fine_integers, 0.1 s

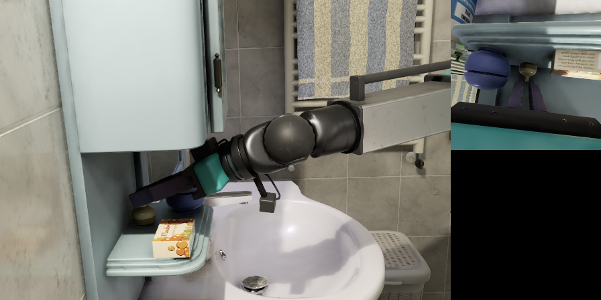R 450 831 1066, 80 46 -39, -50 86 0, 14. Camera -202 1232 1336, 72 -65 -25, -68 -73 -4
44966,83117,106577,-5185,19199,3433,1407

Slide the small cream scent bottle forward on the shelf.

44948,83124,106913,-5183,19200,3436,1006
